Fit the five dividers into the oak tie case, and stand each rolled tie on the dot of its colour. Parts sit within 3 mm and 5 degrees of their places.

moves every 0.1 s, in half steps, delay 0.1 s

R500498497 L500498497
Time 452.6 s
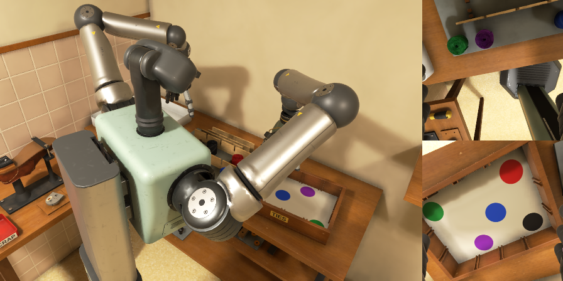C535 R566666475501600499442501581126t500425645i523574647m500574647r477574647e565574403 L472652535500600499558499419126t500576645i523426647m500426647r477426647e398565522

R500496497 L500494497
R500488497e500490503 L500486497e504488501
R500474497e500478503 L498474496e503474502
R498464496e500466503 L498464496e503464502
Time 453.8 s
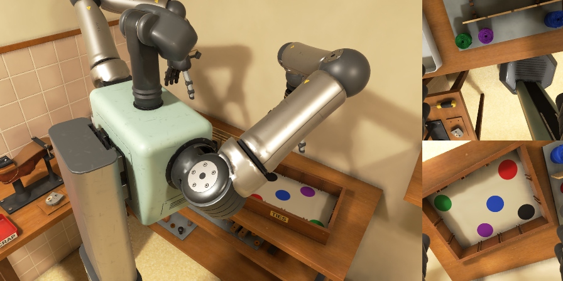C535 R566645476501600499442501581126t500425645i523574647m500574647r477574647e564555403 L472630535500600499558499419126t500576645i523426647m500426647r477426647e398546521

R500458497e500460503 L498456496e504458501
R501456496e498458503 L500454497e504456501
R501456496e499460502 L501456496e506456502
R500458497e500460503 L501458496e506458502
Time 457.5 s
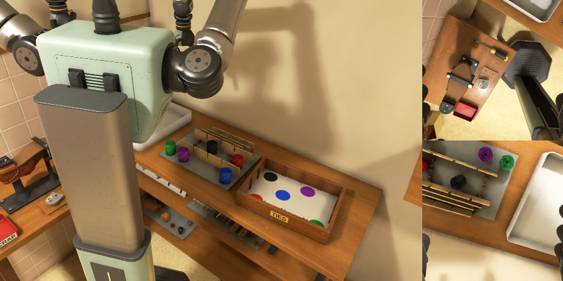C535 R473619568501600500403501524126t500425645i523574647m500574647r477574647e520527511 L363605552501600500597499476126t500576645i523426647m500426647r477426647e316518494

hold
hold
hold
hold
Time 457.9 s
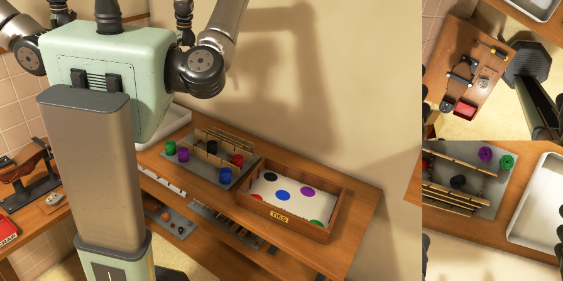C535 R474619568501600500403501524126t500425645i523574647m500574647r477574647e520527512 L364604552501600500597499476126t500576645i523426647m500426647r477426647e316518494

hold
hold
hold
R505500494
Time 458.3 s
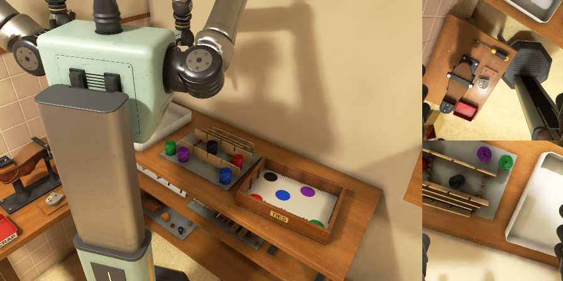C535 R473619568501600500403501524126t500425645i523574647m500574647r477574647e519527512 L363605552501600499597499477126t500576645i523426647m500426647r477426647e316519494

R506510492500496500500t500503500i500496500m500496500r500496500
R511524488502488501500t500507500i500493500m500493500r500493500
R521546478500478503500t500510500i500490500m500490500r500490500
R532566469501470506500t500511500i500490500m500490500r500490500
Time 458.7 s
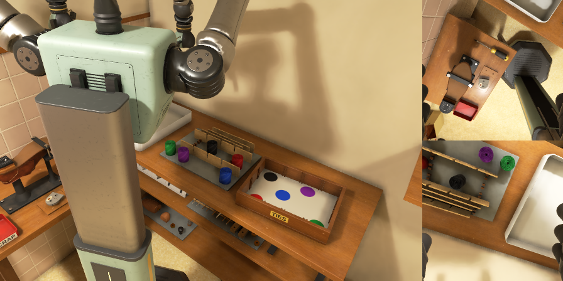C535 R474622567501600500402501520124t500428645i523570647m500570647r477570647e521528512 L363605552501600500597499476126t500576645i523426647m500426647r477426647e316518494

R541588460501460506500t500509500i500490500m500490500r500490500
R546600457501454506500t500507500i500489500m500489500r500489500e551542497
R545608454500452507500t500506499i500489499m500489499r500489499e546544498 L502498497
R545606454500452507500t500506499i500489499m500489499r500489499e547552499
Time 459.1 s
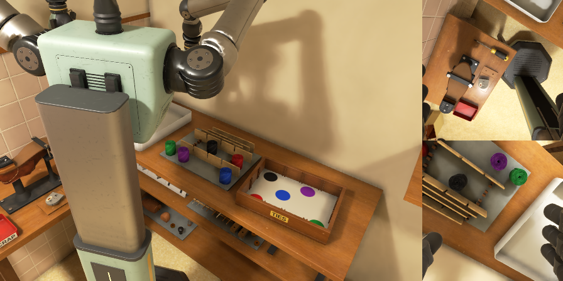C535 R482640560497600500400497491101t500439646i523557647m500557647r477557647e532536511 L363605552501600499597499476126t500576645i523426647m500426647r477426647e316519494

R545606454500452507500t500507499i500489500m500489500r500489500e554574500
R544606455498452506500t500508499i500489500m500489500r500489500e556590498
R545606454498452506500t500509500i500489500m500489500r500489500e552594493
R546604457499452504500t500510500i500488500m500488500r500488500e540588492
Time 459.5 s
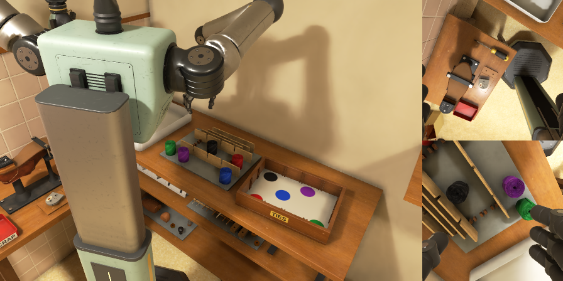C535 R491664550493600496410492456080t500446645i523544647m500544647r477544647e543551511 L363605552501600499597499476126t500576645i523426647m500426647r477426647e316519494

R545602458498454503500t500510500i500488500m500488500r500488500e534590490
R541598460498458503500t500510500i500488500m500488500r500488500e524582490
R533592467498466503500t500510500i500488500m500488500r500488500e516576492
R522580476499476502500t500510500i500488500m500488500r500488500e505566496
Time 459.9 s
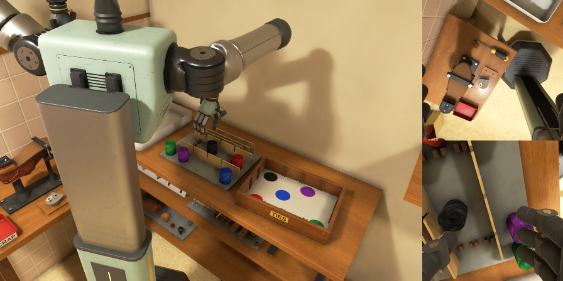C535 R500686541492599491430488429057t500456645i523531647m500531647r477531647e551570508 L363604552501600500597499476126t500576645i523426647m500426647r477426647e316518494

R512558487500486500500t500511500i500488500m500488500r500488500
R505536494t500512500i500495500m500495500r500495500
R500516497502498501500t500512500i500495500m500495500r500495500
Rt500512500i500497500m500497500r500497500
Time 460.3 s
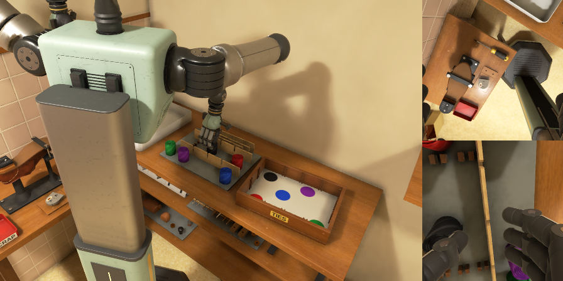C535 R504700538492599489440486421033t500467645i523518647m500518647r477518647e551580508 L363605552501600500597499476126t500576645i523426647m500426647r477426647e316519494

R501498498t500512500i500497500m500497500r500497500
Rt500504499i500497499m500497499r500497499
Rt500513495i500492497m500492497r500492497
Rt500502500i500499500m500499500r500499500
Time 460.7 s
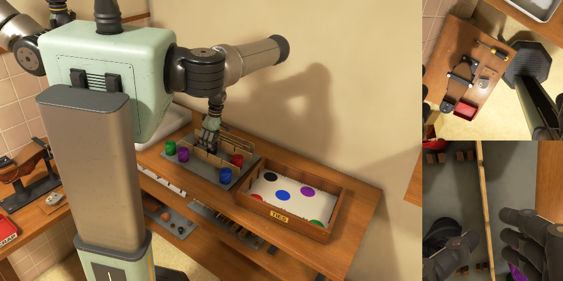C535 R504701538492599489440486421018t500479645i523515646m500515646r477515646e552580508 L363605552501600500597499476126t500576645i523426647m500426647r477426647e316519494

hold
R502496497t500509497i500497499m500497499r500497499
Rt500499501i500502501m500502501r500502501
Rt500501500i500501500m500501500r500501500
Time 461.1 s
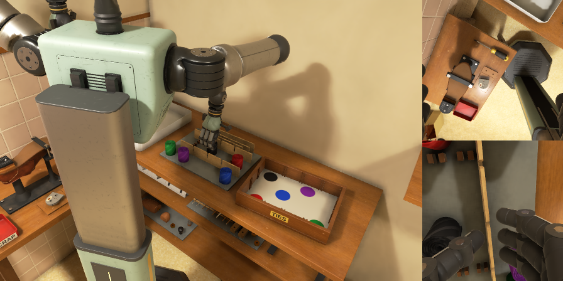C535 R504700538492599489440486421011t500483644i523512646m500512646r477512646e552580508 L363605552501600500597499476126t500576645i523426647m500426647r477426647e316519494

Rt500497502i500503501m500503501r500503501
hold
R500506497
R500516497
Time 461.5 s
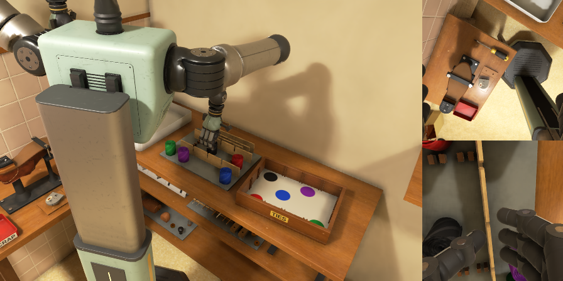C535 R504700538492599489440486421012t500484644i523514646m500514646r477514646e552580508 L363605552501600500597499476126t500576645i523426647m500426647r477426647e316519494

R500528497498500499500
R497540498
R497544498
R498540499e489540502
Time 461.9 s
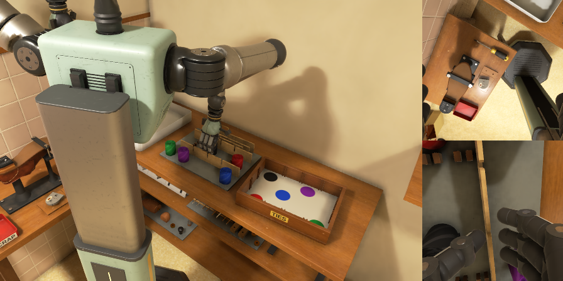C535 R503708538492599488440486421012t500484645i523514646m500514646r477514646e550584509 L363605552501600500597499476126t500576645i523426647m500426647r477426647e316519494

R501530498e494538498
R501524496e497524498
R500516497e493516503
R500506497500498500500
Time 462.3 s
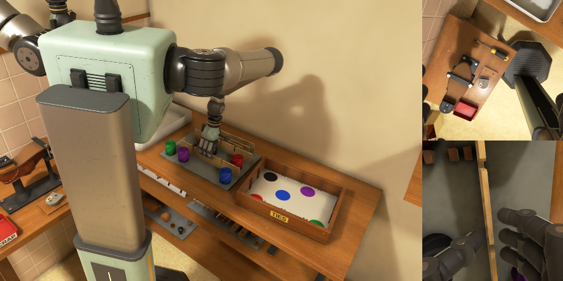C535 R503714538492599488440486421012t500484645i523514646m500514646r477514646e548591509 L363605552501600500597499476126t500576645i523426647m500426647r477426647e316519494

hold
R501498498
hold
Rt500503500i500497500m500497500r500497500
Rt500504500i500496500m500496500r500496500
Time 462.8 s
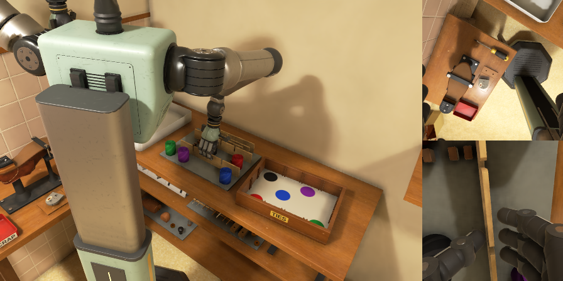C535 R503715538492599488441486421012t500484645i523514646m500514646r477514646e548592509 L363605552501600500597499476126t500576645i523426647m500426647r477426647e316518494

Rt500505500
Rt500505500i500496500m500496500r500496500
Rt500505500i500496500m500496500r500496500
Rt500505500i500496500m500496500r500496500
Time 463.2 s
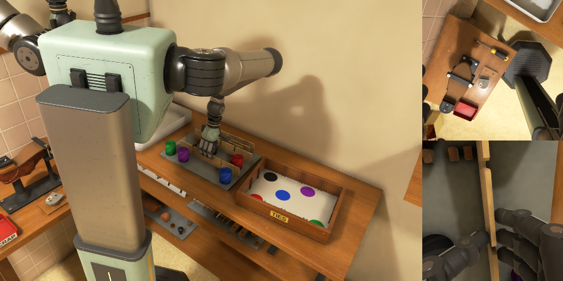C535 R503715538492599488441486421004t500488645i523510646m500510646r477510646e548592509 L363605552501600500597499476126t500576645i523426647m500426647r477426647e316518494

Rt500501500i500501500m500501500r500501500
Rt500512494i500495497m500495497r500495497
Rt500523486i500488494m500488494r500488494
Rt500530480i500483492m500483492r500483492
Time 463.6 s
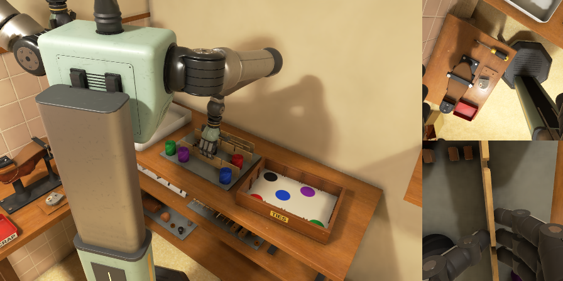C535 R503715538492599488441486421001t500490645i523509646m500509646r477509646e548592509 L363605552501600500597499476126t500576645i523426647m500426647r477426647e316518494

R501492498
R501478498t500528482
R501456498
R501430496
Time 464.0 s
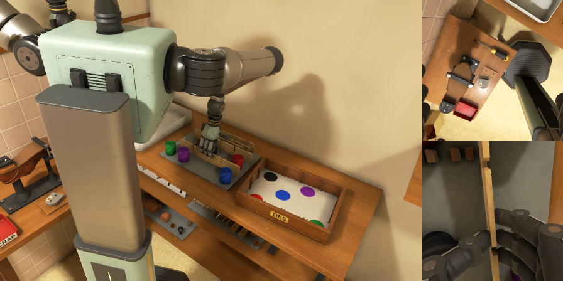C535 R503712538492599488441486421000t500492644i523508646m500508646r477508646e549591509 L363605552501600499597499476126t500576645i523426647m500426647r477426647e316518494

R504410495500502500500
R507400493500508500500
R522416479500524500500
R545440461498548499500e557470438
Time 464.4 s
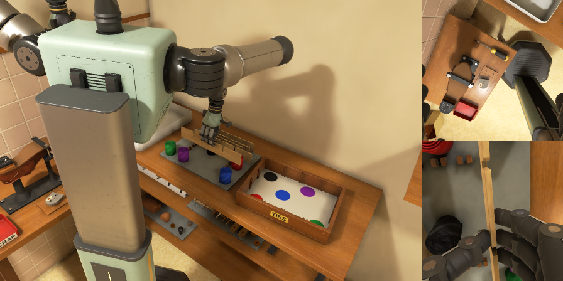C535 R504693537492599489437486424000t500492644i523508646m500508646r477508646e554580505 L363605552501600499597499476126t500576645i523426647m500426647r477426647e316519494

R562468448497566500500e563482422
R569486446497572500500
R570498444497574500500
R567500445498572499500
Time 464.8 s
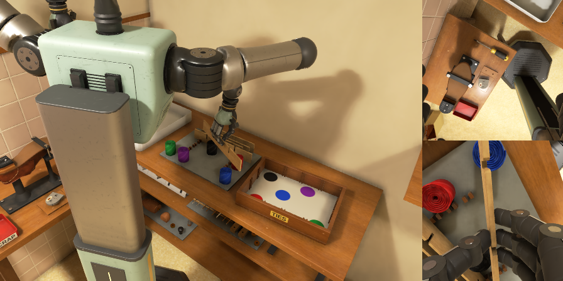C535 R517687526488599493408486462000t500492644i523508646m500508646r477508646e568576489 L363605552501600500597499476126t500576645i523426647m500426647r477426647e316519494

R567500445497572500500
R567500445497572500500
R567500445497574500500
R566498446498574499500
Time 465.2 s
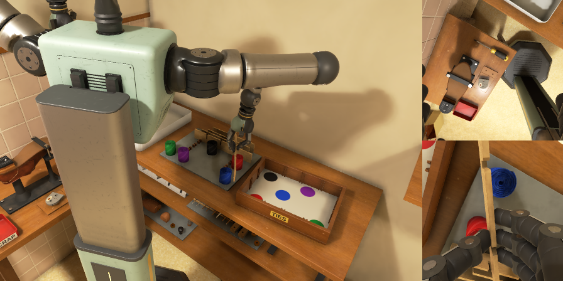C535 R531687515485599499402486516000t500492644i523508646m500508646r477508646e577578466 L363605552501600500597499476126t500576645i523426647m500426647r477426647e316519494

R567500445498574499500
R565500443499572502500
R565498443499572502500
R566498446499572502500
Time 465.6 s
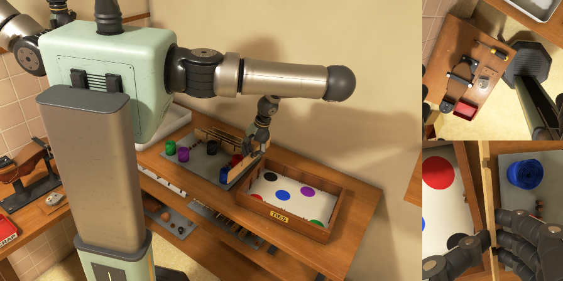C535 R546687503486599506426486565000t500492644i523508646m500508646r477508646e580579442 L363604552501600500597499476126t500576645i523426647m500426647r477426647e316519494

R566500446499572502500
R564500445499572502500
R564498445500574500500e478502418
R563498447500572500500e474508423
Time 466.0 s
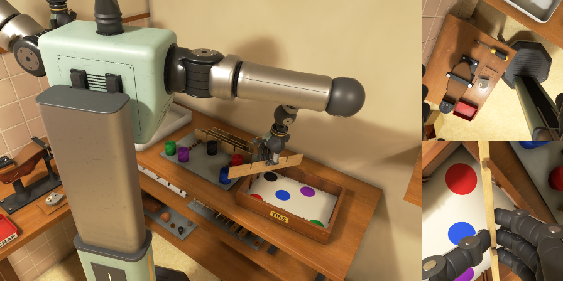C535 R560687491490599512471486595000t500492644i523508646m500508646r477508646e577578422 L363604552501600500597499476126t500576645i523426647m500426647r477426647e316519494

R564498445499574502500
R564500445499574502500
R563508447499572502500
R557518452502566501500e479508460
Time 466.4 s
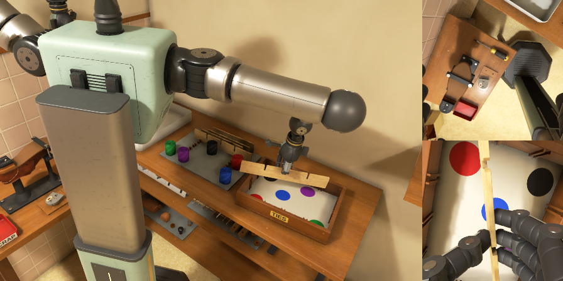C535 R574688480497599515525487596000t500492644i523508646m500508646r477508646e572579407 L363604552501600500597499476126t500576645i523426647m500426647r477426647e316518494

R542528462500550500500
R522530479500526500500
R507522493500508500500
hold
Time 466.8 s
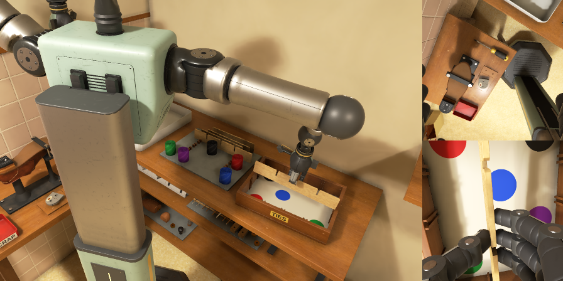C535 R582694473501599515553487584000t500492644i523508646m500508646r477508646e569580402 L364604552501600500597499476126t500576645i523426647m500426647r477426647e316518494

hold
hold
hold
hold
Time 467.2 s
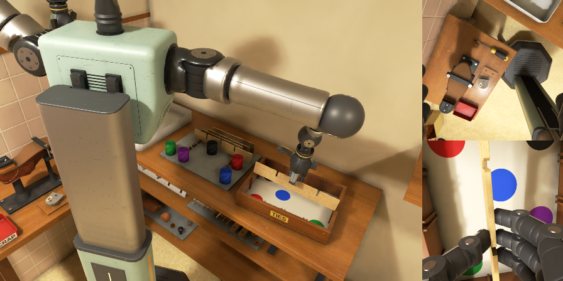C535 R582694474501599515553487584000t500492644i523508646m500508646r477508646e569580403 L363604552501600500597499476126t500576645i523426647m500426647r477426647e316518494

Rt500527483i500484492
R496498499
hold
hold
hold
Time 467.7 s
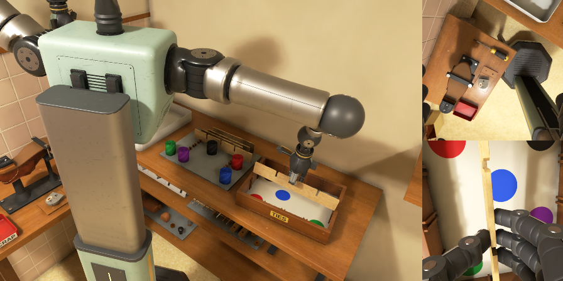C535 R582694474501599515553487584000t500491644i523508646m500508646r477508646e569580403 L364604552501600500597499476126t500576645i523426647m500426647r477426647e316518494

R496504499
R493510500498500499500
R493514500
R496518499498500499500
R500516497500500497500e509494519
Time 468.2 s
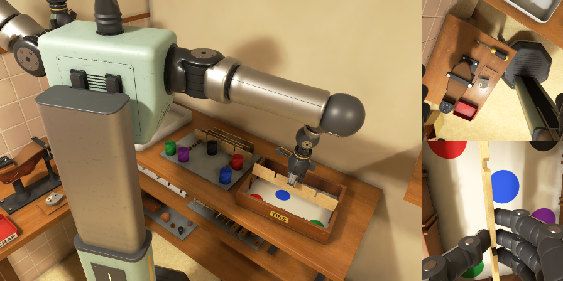C535 R581697474501599515553487584000t500491644i523508646m500508646r477508646e570580404 L363604552501600500597499476126t500576645i523426647m500426647r477426647e316518494

R500514497498500496500e510490520
R497516498496500492500e513490527
R496518499494500491500
R496518499
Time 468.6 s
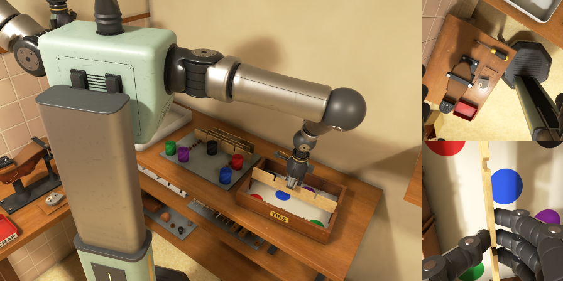C535 R581700474504599513553487584000t500491644i523508646m500508646r477508646e573579409 L363604552501600500597499476126t500576645i523426647m500426647r477426647e316518494

R496516499500500497500
R497508500
hold
hold
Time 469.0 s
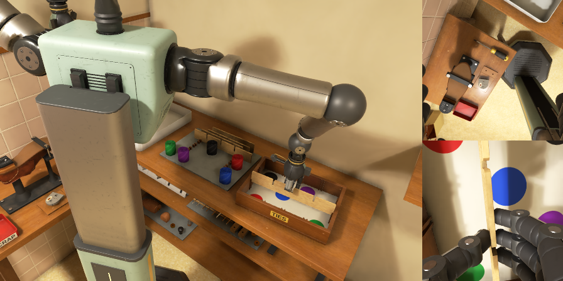C535 R580704474507599511552487584000t500491644i523508646m500508646r477508646e574579413 L364604552501600500597499476126t500576645i523426647m500426647r477426647e316518494

hold
R497506500
R498518499e510496527
R498528499m500483492r500483492e514496539
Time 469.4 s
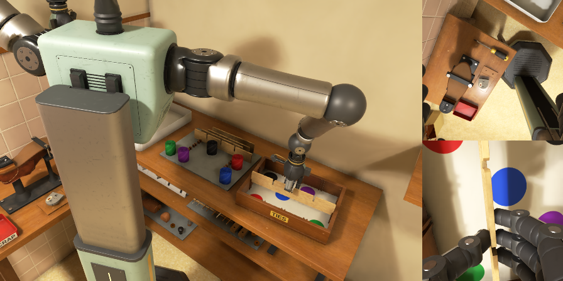C535 R580705474507599511552487584000t500491644i523508646m500508646r477508646e575579414 L363604552501600500597499476126t500576645i523426647m500426647r477426647e316518494

R498532499
R497532500500500500500
R497528498
R497520498
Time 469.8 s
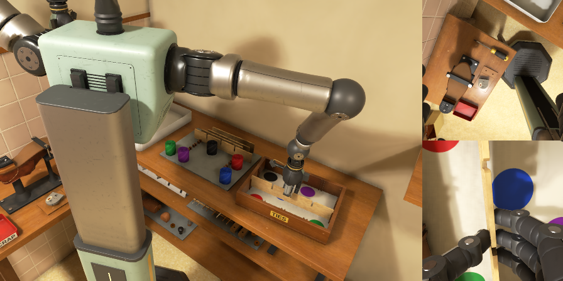C535 R580711474507599511552487584000t500491644i523508646m500508646r477508646e577579421 L364604552501600500597499476126t500576645i523426647m500426647r477426647e316518494

R497512498
hold
hold
hold
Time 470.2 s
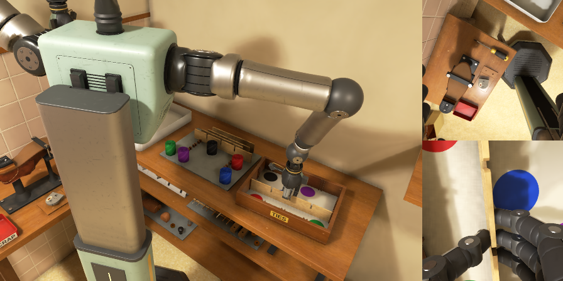C535 R580714474507599511552487584000t500491644i523508646m500508646r477508646e578580424 L363604552501600500597499476126t500576645i523426647m500426647r477426647e316518494

hold
Rt500514493i500492496m500491496r500491496
Rt500500501i500499500m500499500r500499500
Rt500499500i500501500m500501500r500501500
hold
Rt500500499i500501500m500501500r500501500
R498500499t500500499i500501500m500501500r500501500
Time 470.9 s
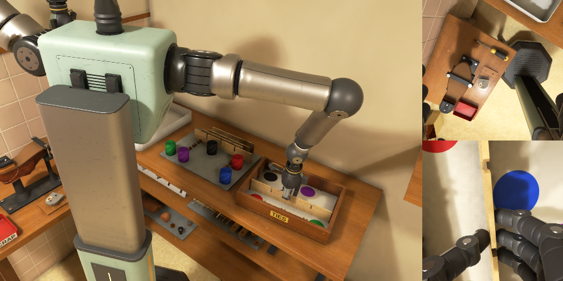C535 R580715474507599511552487584003t500489644i523510646m500510646r477509646e578580424 L363605552501600500597499476126t500576645i523426647m500426647r477426647e316518494

Rt500499500i500502500m500502500r500502500
Rt500499499
R498492499i500501500m500501500r500501500
R498480499
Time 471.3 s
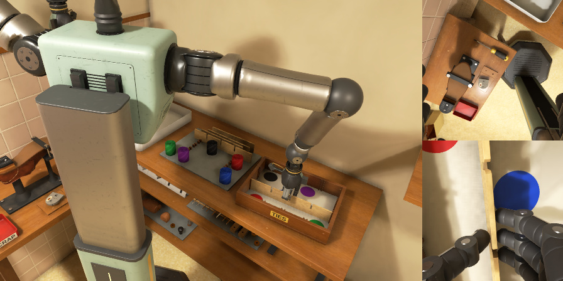C535 R580715474507599511552487584005t500488644i523511646m500511646r477511646e578580424 L363604552501600500597499476126t500576645i523426647m500426647r477426647e316518494

R497458500t500499501r500501500e495484472
R494432501t500498501i500501500m500501500e490476456
R480428520501502498500
R459444554505502496500r500501500
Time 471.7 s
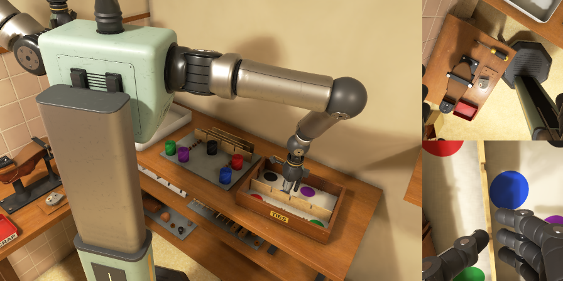C535 R579704475507599511552487584007t500487644i523512646m500512646r477512646e576577418 L364604552501600500597499476126t500576645i523426647m500426647r477426647e316518494

R440468583508502496500m500501500
R431488596509502494500
R425496601509504494500
R425498601509504494500
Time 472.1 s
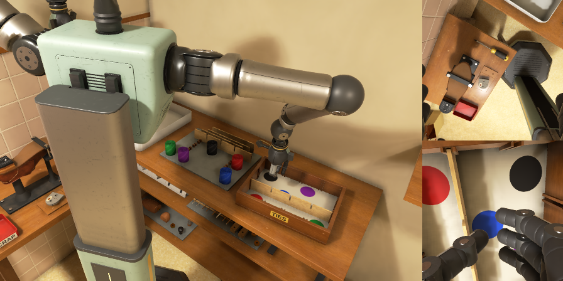C535 R567699493512598517553480582008t500486644i523512646m500513646r477513646e578578425 L363604552501600500597499477126t500576645i523426647m500426647r477426647e316518494

R426498597509502494500
R427498595509502494500t500499500
R426498597509504494500
R426500600509504494500
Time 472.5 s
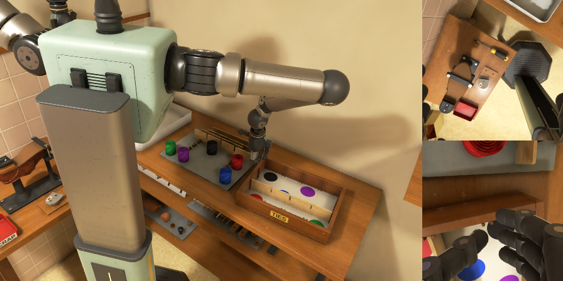C535 R551698515516596523554472580009t500486644i523512646m500513646r477513646e579584447 L363604552501600500597499476126t500576645i523426647m500426647r477426647e316518494

R427500598509502494500
R427498598509502494500e461524620
R427498598509504494500e451522620
R427498598509504494500e440524614
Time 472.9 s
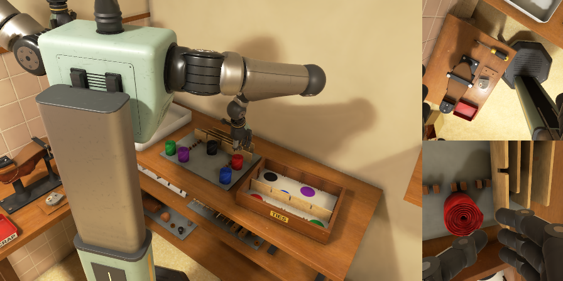C535 R536699537521593529554464576009t500486644i523512646m500513646r477513646e573591473 L363605552501600500597499476126t500576645i523426647m500426647r477426647e316518494

R434508585509502494500e438524596
R446520572506502495500e443532572
R463530548505502496500e456544540
R485530521e478544506
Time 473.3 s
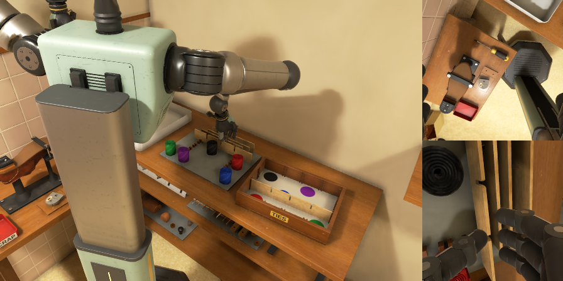C535 R523702556525591533554459573009t500486644i523512646m500513646r477513646e560597494 L363605552501600500597499476126t500576645i523426647m500426647r477426647e316518494

R498522503e493532493
hold
R502502497
hold
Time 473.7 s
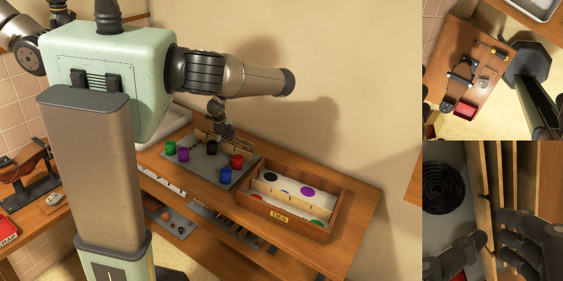C535 R522706557526590534554457573009t500486644i523512646m500513646r477513646e558603495 L363604552501600500597499476126t500576645i523426647m500426647r477426647e316519494

hold
hold
hold
R502498497
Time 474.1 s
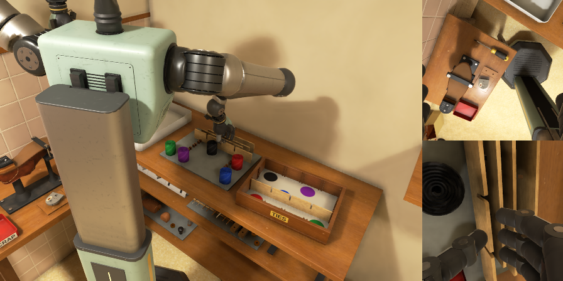C535 R522706558526590534554457573009t500486644i523512646m500513646r477513646e558603494 L363605552501600499597499476126t500576645i523426647m500426647r477426647e316519494

hold
hold
hold
R502504501494500505500
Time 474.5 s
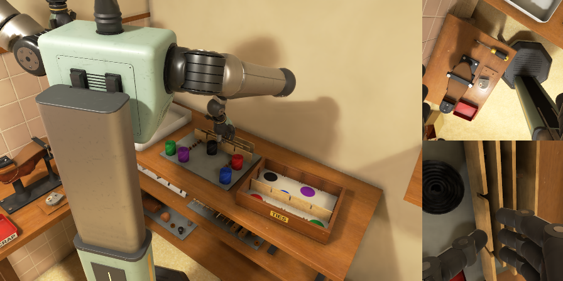C535 R522706557526590534554457573009t500486644i523512646m500513646r477513646e558603494 L363605552501600500597499476126t500576645i523426647m500426647r477426647e316519494

R502512504487498511500
R502516504486498509500
R502518501490500507500
R501516498494500505500
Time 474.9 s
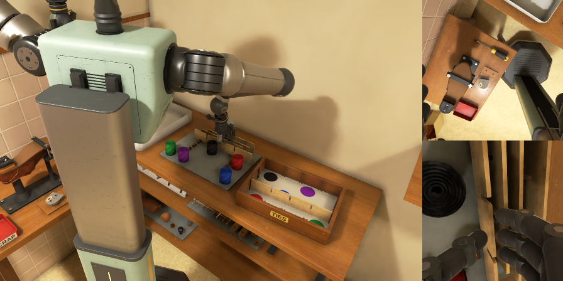C535 R523709558520594526556467576009t500486644i523512646m500513646r477513646e557603495 L363605552501600500597499476126t500576645i523426647m500426647r477426647e316519494

R500514497
R497508493
R497502490
R497500493
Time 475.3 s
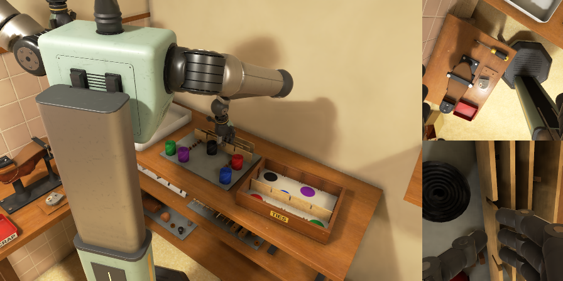C535 R522711558519595524556469577009t500486644i523512646m500513646r477513646e556605495 L363605552501600500597499476126t500576645i523426647m500426647r477426647e316519494

R497502493
R498506496
R500510497t500500501i500501501
R500514497
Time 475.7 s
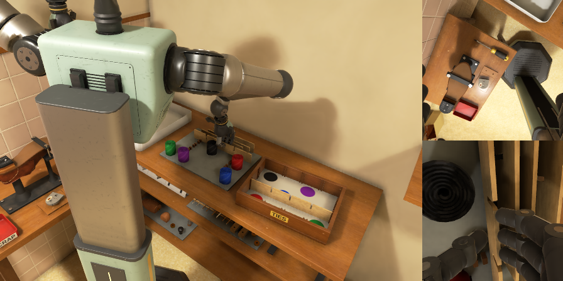C535 R522712557519595525556469577009t500486644i523512646m500513646r477513646e556605495 L363605552501600500597499476126t500576645i523426647m500426647r477426647e316519494

R501510498
hold
R500500497
hold
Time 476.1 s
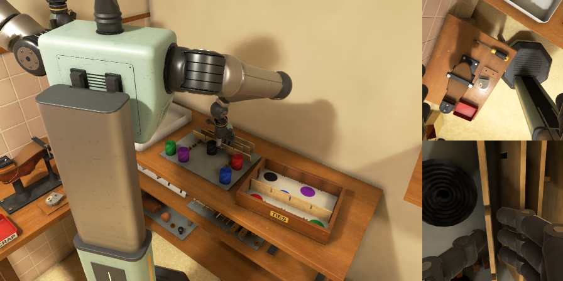C535 R522714557519595524556469577010t500485645i523513647m500513646r477513646e556606495 L363605552501600500597499476126t500576645i523426647m500426647r477426647e316519494

hold
Rt500503500i500497500m500499501r500499501
Rt500506500i500494500m500496501r500496501
Rr500495500
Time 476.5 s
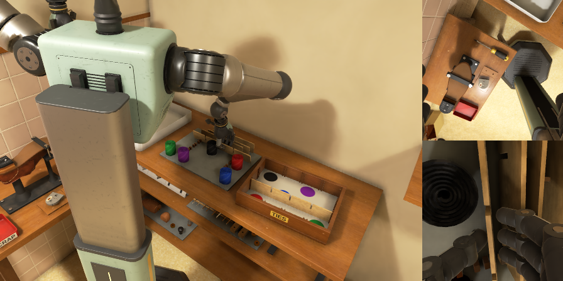C535 R522714557519595525556469577008t500486645i523512647m500513647r477513647e556607495 L363605552501600500597499476126t500576645i523426647m500426647r477426647e316519494

Rt500506500i500494500m500494500r500494500
Rt500501499i500499499m500494499r500494499
Rt500513494i500493497m500493497r500494497
Rt500524486i500487494m500488494r500488494
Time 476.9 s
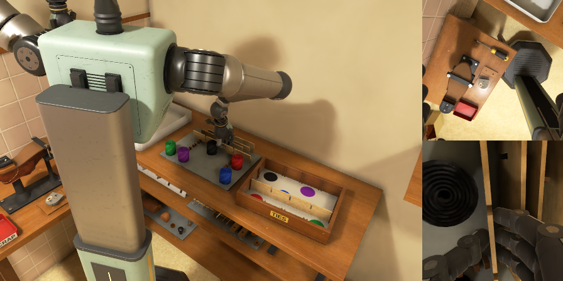C535 R522714557519595525556469577002t500489646i523509647m500508647r477508647e556607495 L363605552501600500597499476126t500576645i523426647m500426647r477426647e316519494

Rt500533478i500482491m500484491r500484491
Rt500531479
R501486498t500531480i500482491m500484492r500484492
R501470498
